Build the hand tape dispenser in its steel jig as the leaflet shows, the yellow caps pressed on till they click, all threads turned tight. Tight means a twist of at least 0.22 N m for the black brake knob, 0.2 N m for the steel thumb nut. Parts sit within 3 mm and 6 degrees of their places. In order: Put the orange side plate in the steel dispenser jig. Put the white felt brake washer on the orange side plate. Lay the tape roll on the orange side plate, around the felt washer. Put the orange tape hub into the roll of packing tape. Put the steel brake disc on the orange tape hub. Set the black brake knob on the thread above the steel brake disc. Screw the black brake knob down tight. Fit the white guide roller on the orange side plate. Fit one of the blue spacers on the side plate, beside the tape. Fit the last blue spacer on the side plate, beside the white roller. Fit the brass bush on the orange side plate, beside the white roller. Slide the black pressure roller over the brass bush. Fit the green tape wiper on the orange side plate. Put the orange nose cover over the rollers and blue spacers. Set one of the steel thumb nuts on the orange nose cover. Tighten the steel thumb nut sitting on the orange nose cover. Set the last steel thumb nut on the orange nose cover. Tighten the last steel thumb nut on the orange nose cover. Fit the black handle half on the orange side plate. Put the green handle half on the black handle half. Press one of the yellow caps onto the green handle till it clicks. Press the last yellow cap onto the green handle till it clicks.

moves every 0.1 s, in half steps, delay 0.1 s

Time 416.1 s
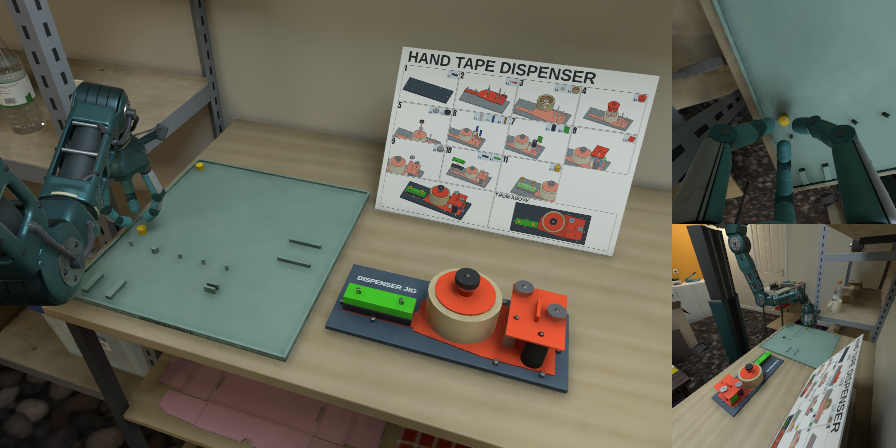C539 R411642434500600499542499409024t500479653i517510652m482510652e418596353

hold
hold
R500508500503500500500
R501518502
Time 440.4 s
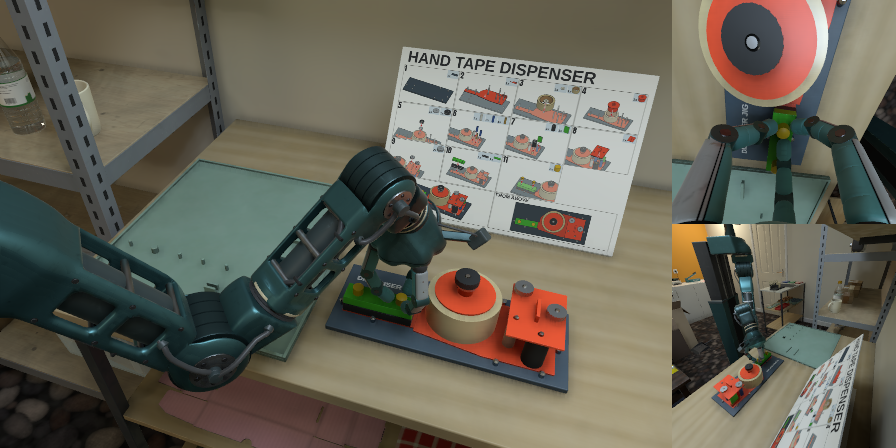C539 R522639381501600500435500424019t500482651i516509651m484509652e461621346

R498476501t500498501
R498486501
R500496500
hold
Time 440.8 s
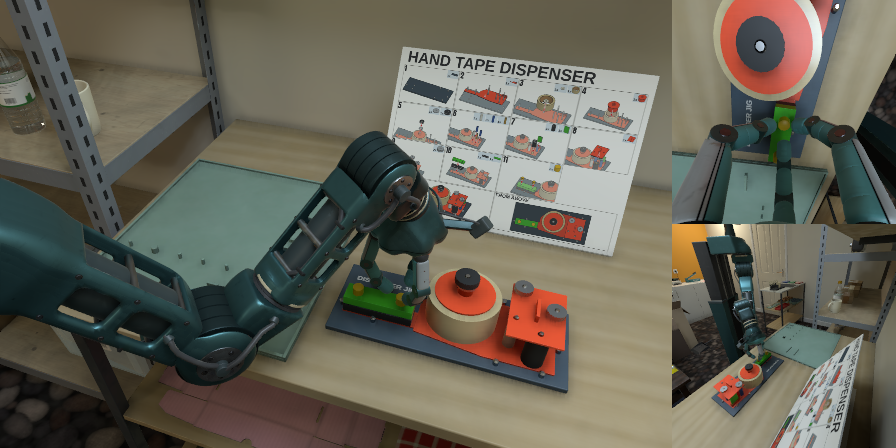C539 R522636382501600500435501424023t500480652i517510652m483510653e463619347

hold
Rt500505500i496498500m505497500
hold
Rt500505500
Rt500505500i496498500m505497500
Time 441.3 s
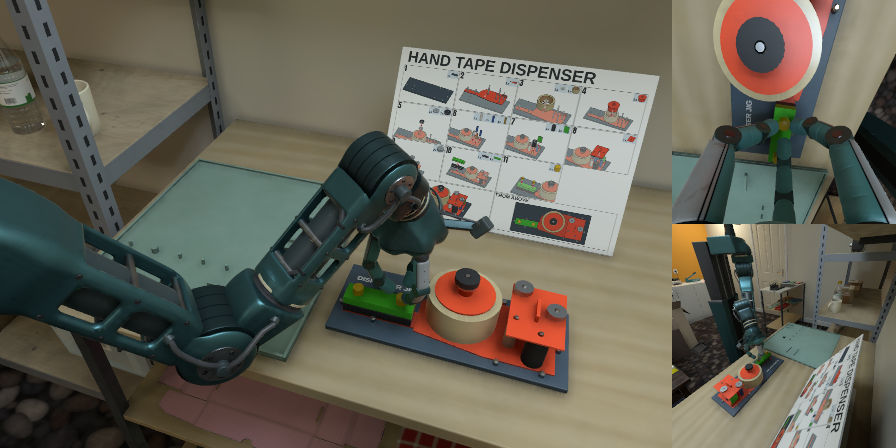C539 R522636382501600500435500424015t500484652i514508652m486508653e464619347

Rt500505500i496498500m505497500
Rt500505500i496498500m505497500
Rt500505500i496498500m505497499
Rt500505500i496498500m505497499
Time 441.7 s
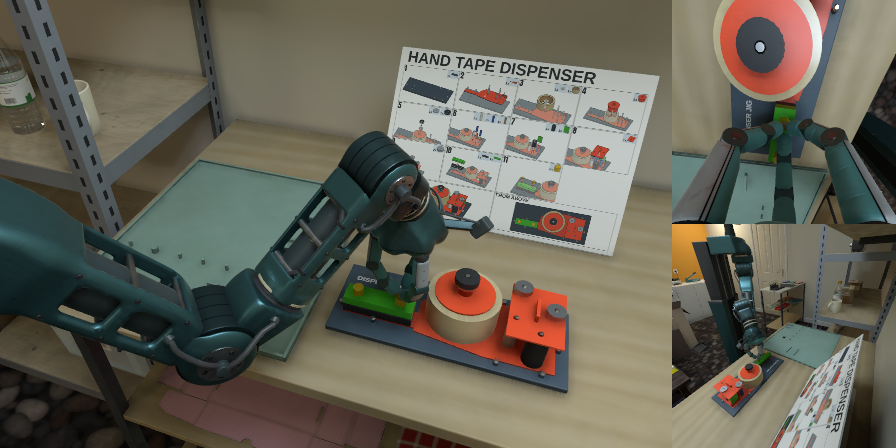C539 R522636382501600500435500424004t500490652i510506652m491505653e464619347

Rt500505500i496498500
Ri496497500m504498500
R500502500t500504498i497498498m504498498
R500506500t500506497i494497497m507496496
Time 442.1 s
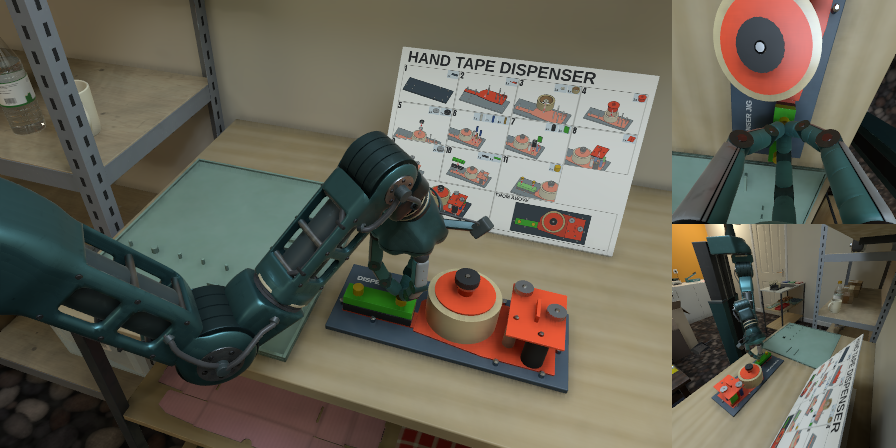C539 R522636382501600500435500424000t500493654i508505654m493504654e464619347

R500510500m507496496
R500510500t500506497i494497497
R500512500
R500516500
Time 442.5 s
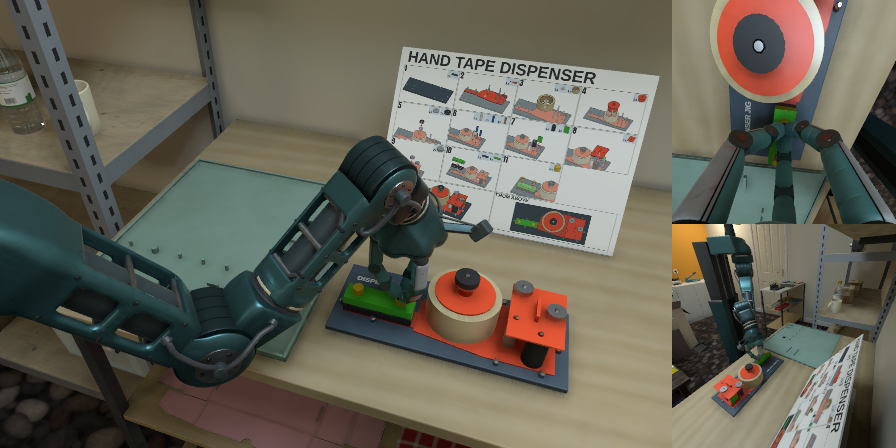C539 R522637382501600500435501424000t500493653i507504653m493504653e463620347

R502518499
Rt500508496i491495495m510494495
R503512500
R503506500
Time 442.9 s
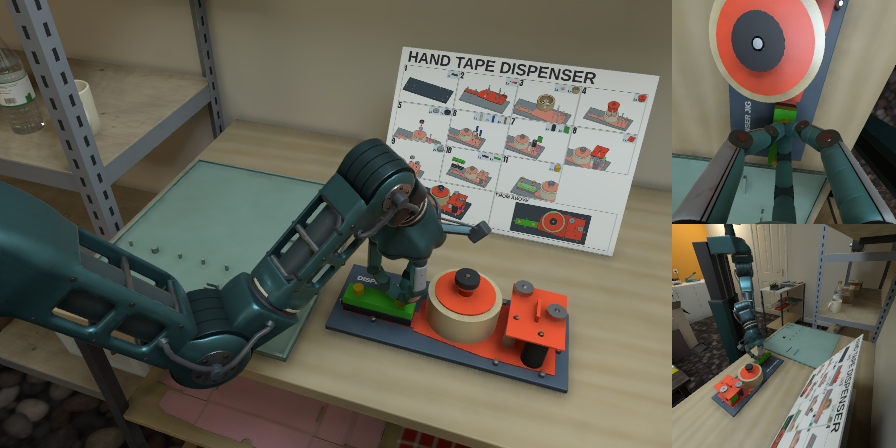C539 R522637382501600501435501424000t500493653i507504653m493504653e462620347

R502498499
R502490499m509495495
R502488499
R500490500t500509496i491495495m510494494
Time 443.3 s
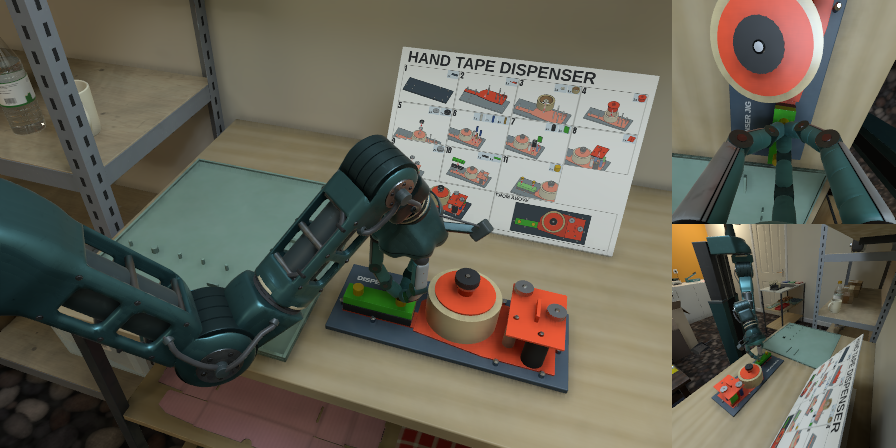C539 R523636382500600500435500424000t500493653i507504653m494504653e463620347

Rt500510495i490494494m511493493
Ri489493493m512493492
Rt500511494i488493492m514492491
R500494500t500508495i491495494m510494493
R500484500t500494498i503502498m497502497
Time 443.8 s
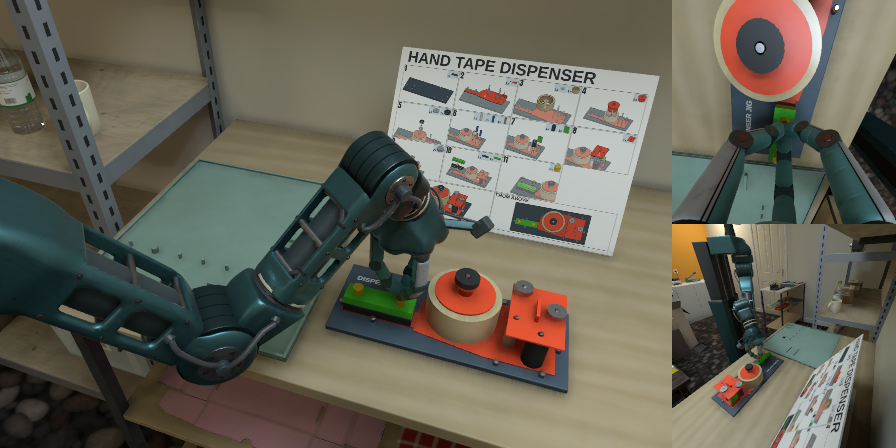C539 R523635382501600500435500424000t500493653i507504652m494503653e464619347

R496468498t500483499i517510500m482510499
R488454494502500496500t500479499i521512500m478513500
R479448489505500491500t500479501
R470448485507500489500i510506501
